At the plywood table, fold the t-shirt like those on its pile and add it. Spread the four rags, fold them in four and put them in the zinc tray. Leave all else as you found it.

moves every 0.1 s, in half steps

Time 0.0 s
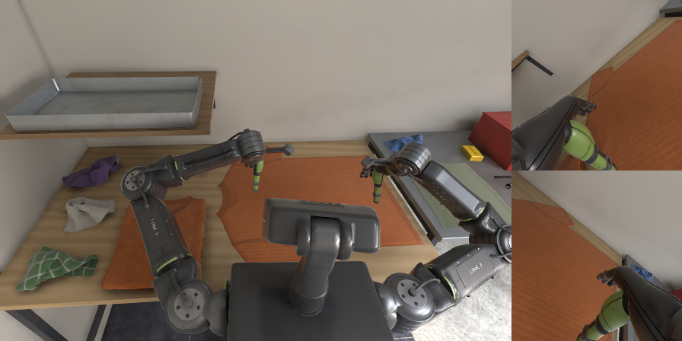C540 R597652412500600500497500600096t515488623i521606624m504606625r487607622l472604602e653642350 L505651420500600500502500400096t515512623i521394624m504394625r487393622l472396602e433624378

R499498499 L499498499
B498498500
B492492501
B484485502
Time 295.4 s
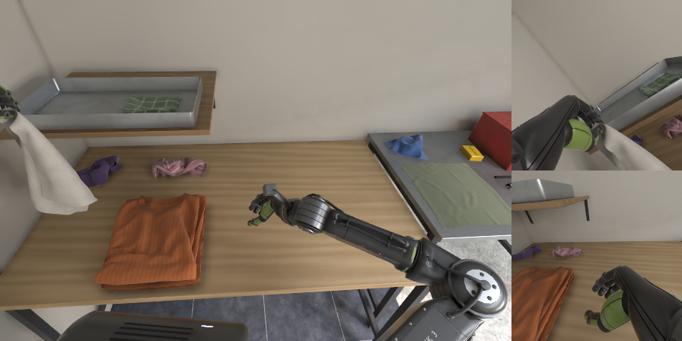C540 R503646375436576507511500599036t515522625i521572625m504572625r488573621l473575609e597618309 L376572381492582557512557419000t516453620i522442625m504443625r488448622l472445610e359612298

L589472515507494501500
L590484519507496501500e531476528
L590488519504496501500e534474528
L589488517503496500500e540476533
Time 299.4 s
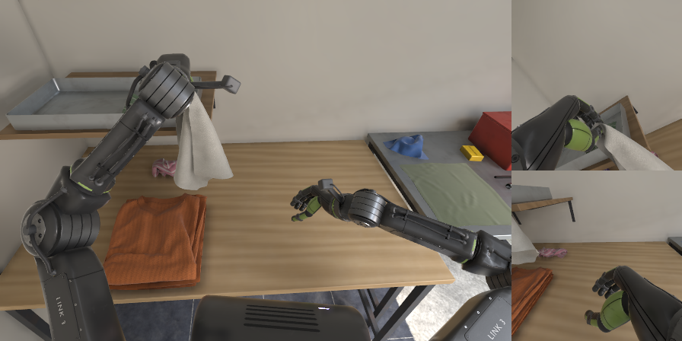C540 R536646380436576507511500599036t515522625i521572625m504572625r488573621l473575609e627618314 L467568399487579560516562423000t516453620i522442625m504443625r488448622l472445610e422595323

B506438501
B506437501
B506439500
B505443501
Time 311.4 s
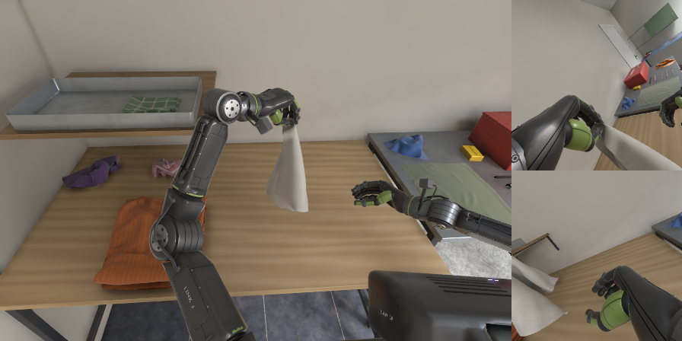C540 R584652401409541510512501599033t515523625i521570625m504571625r488571621l473573609e682631320 L527593407545583534433556451000t515452620i523442625m504443625r488448622l472446610e462623338

R499500507500482500500e492476509 L500504473499530501500
R500502508500484500500 L500504473499528501500
R499502507501484499500e492502512 L499504475499526501500
R495502506501484499500 L499504475497528503500
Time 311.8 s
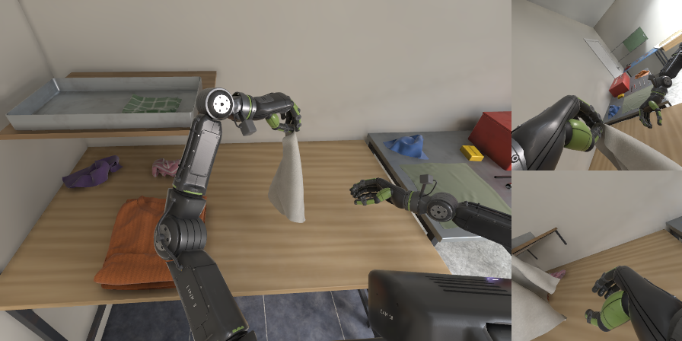C540 R584653402409541499499500600033t515523625i521570625m504571625r488571621l473573609e680628322 L527595402550584523424555465000t515452620i523442625m504443625r488448622l472446610e464624339

R495500506501482501500 L500504473497528503500
R495502506500480500500 L501502472500528503500
R493502507500480500500 L500504473500528503500
R492500509500482500500 L498504472497530503500
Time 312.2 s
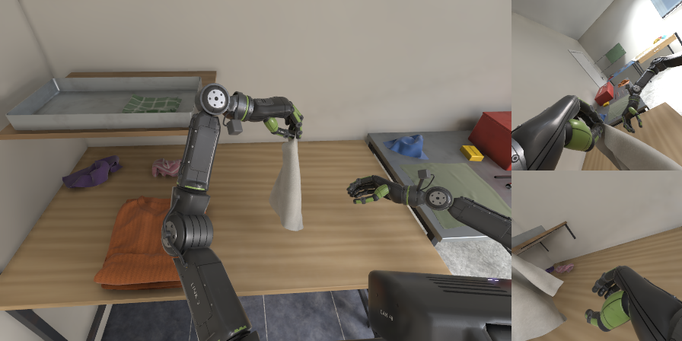C540 R583653404410541486485500599033t515523625i521570625m504571625r488571621l473573609e678636326 L528596396551585512417553482000t515452620i523442625m504443625r488448622l472446610e467623341

R492502509500482500500 L498504472497528503500
R489502509500482500500 L501504472500528503500e514488505
R489502509500482500500 L501506472500528503500
R491500508500484500500 L499504475500524503500
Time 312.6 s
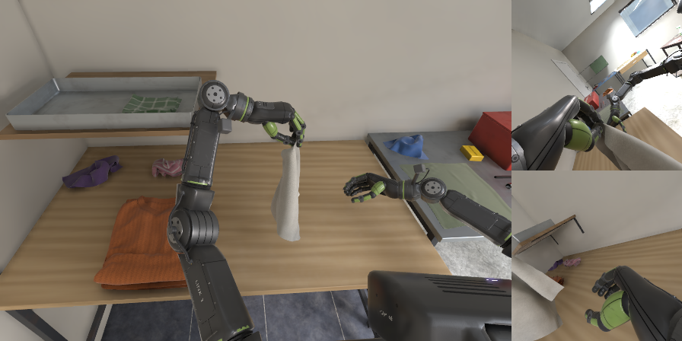C540 R581654406412541474472500596033t515523625i521570625m504571625r488571621l473573609e674641332 L528597390551586501414551500000t515452620i523442625m504443625r488448622l472446610e470622342

R492500506501488501500 L499502480499518501500
L501500487499510501500
hold
hold
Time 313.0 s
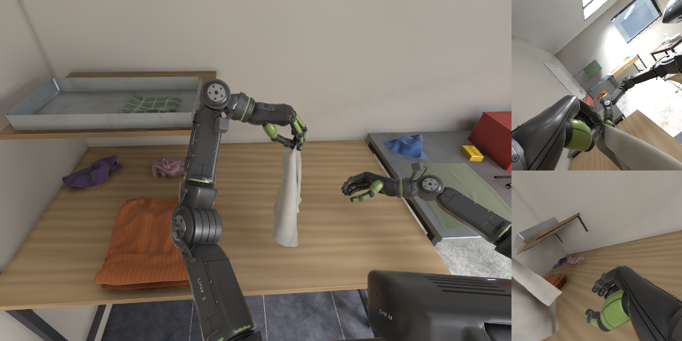C540 R580654406413540471468500595033t515523625i521570625m504571625r488571621l473573609e672643334 L528598388550586497414550505000t515452620i523442625m504443625r488448622l472446610e472621343

hold
R499498499
hold
R496498499
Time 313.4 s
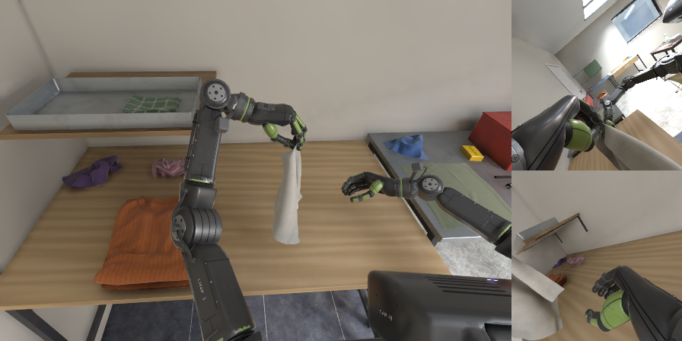C540 R580654407413540471468500595033t515523625i521570625m504571625r488571621l473573609e672643334 L528598388550586497414550505000t515452620i523442625m504443625r488448622l472446610e472621343

R496498499
hold
hold
hold
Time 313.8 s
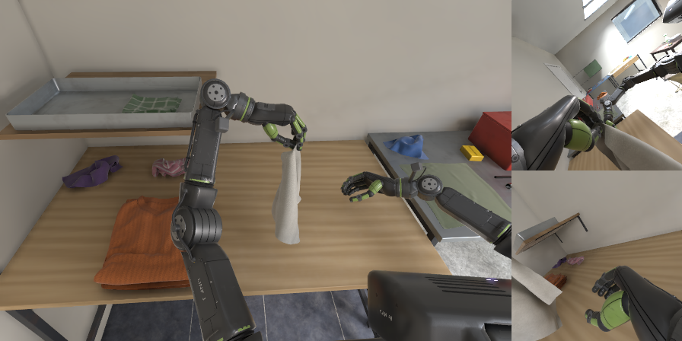C540 R580654407413540471468500595033t515523625i521570625m504571625r488571621l473573609e671643334 L528598388550586497414550505000t515452620i523442625m504443625r488448622l472446610e472621343

hold
hold
hold
hold
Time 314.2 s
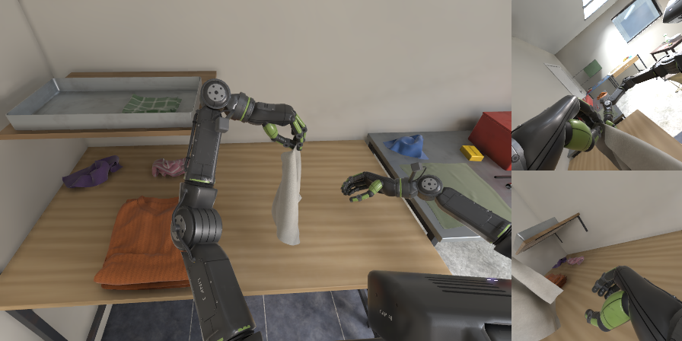C540 R580654407413540471468500595033t515523625i521570625m504571625r488571621l473573609e671643334 L528598388550586497414550505000t515452620i523442625m504443625r488448622l472446610e472621343

hold
hold
hold
hold
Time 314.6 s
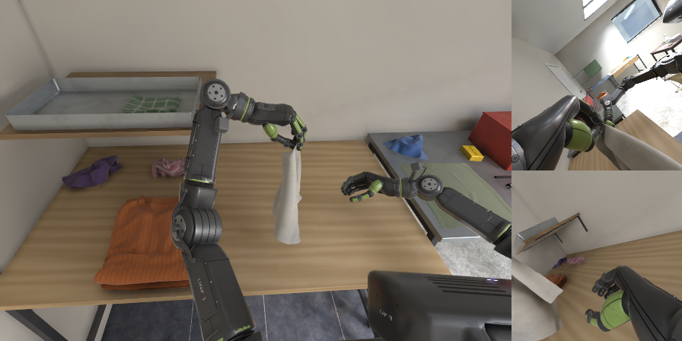C540 R580654407413540471468500595033t515523625i521570625m504571625r488571621l473573609e671643334 L528598388550586497414550505000t515452620i523442625m504443625r488448622l472446610e472621343

hold
hold
hold
hold
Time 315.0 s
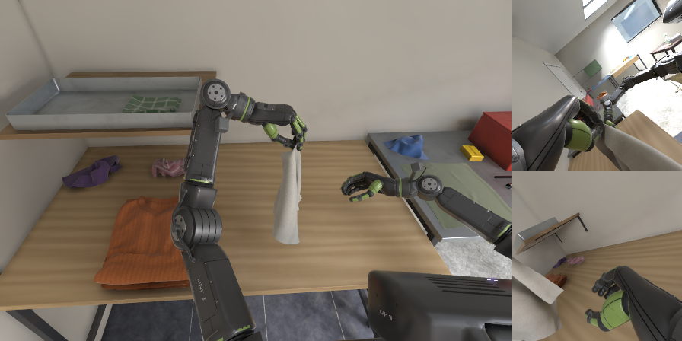C540 R580654407413540471468500595033t515523625i521570625m504571625r488571621l473573609e671643334 L528598388550586497414550505000t515452620i523442625m504443625r488448622l472446610e472621343

hold
hold
hold
hold
R497496500
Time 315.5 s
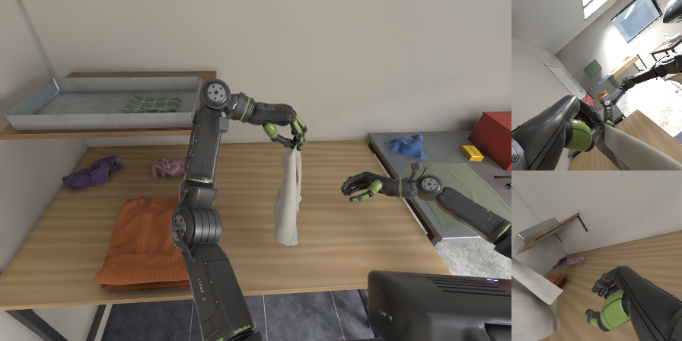C540 R580654407413540471468500595033t515523625i521570625m504571625r488571621l473573609e671643334 L528598388550586497414550505000t515452620i523442625m504443625r488448622l472446610e472621343

R489496503500496500500
R478496507499492501500t500499500i500501500m500501500r500501500l500501500
R464496513499488501500
R454492518499484501500t500498500i500502500m500501500r500502500l500502500
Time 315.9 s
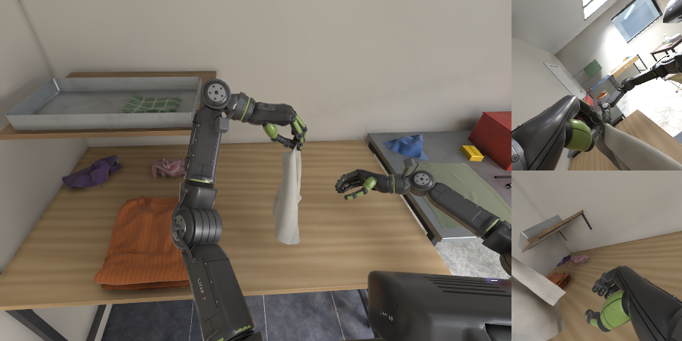C540 R574654409415539465462500592034t515522625i521571625m504572625r488572621l472574609e667644338 L528598388550587497414550505000t515452620i523442625m504443625r488448622l472446610e472621343

R450492520499482504500m500501500
R450492520499482504500t500498500i500502500m500502500r500502500l500502500e435520544
R451492518497484503500e432520541
R451494516497484503500t500498500i500502500r500502500l500502500
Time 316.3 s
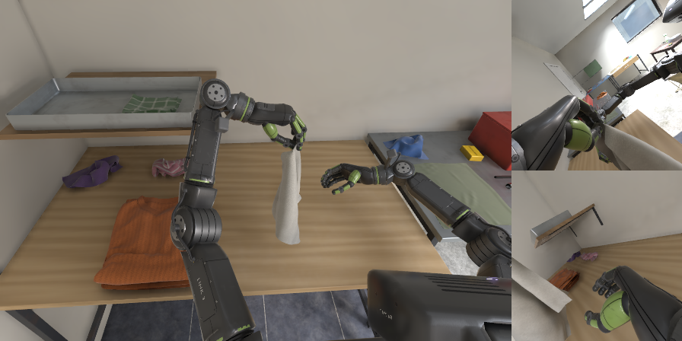C540 R564652413420536453450501587038t515520625i521573625m504574625r488574621l472576610e653647348 L528598388550586497414550505000t515452620i523442625m504443625r488448622l472446610e472621343

R450494514499482504500i500501500r500501500
R448494513498482506500
R448496504498482506500e414510531
R447498496498482506500
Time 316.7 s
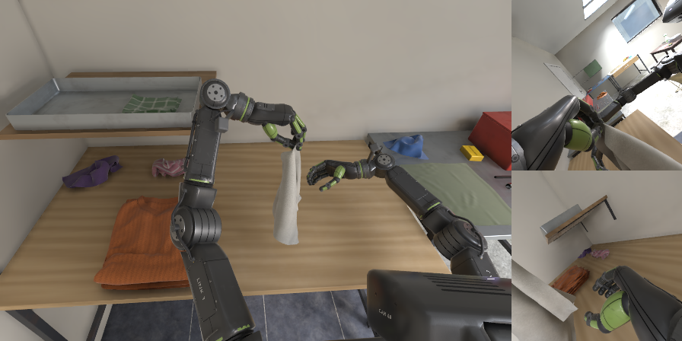C540 R553652415426532441438500578040t515519625i521574626m504574625r488575621l472577610e636648355 L528598388550586497414550505000t515452620i523442625m504443625r488448622l472446610e472621343

R455500481495484506500
R464498471495486506500
R480500469497490503500
R491500471499496501500
